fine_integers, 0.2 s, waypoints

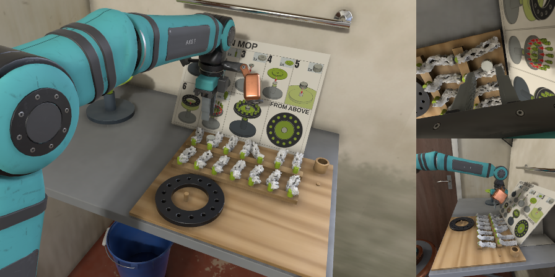R 812 -111 104, 0 1 -100, 100 -6 0, 32. Camera 53 -305 545, 80 20 -56, 28 -96 7
81153,-11078,10377,-22826,-21529,-55,3169

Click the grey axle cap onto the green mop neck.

80958,-12460,7381,-22753,-21686,9,3169
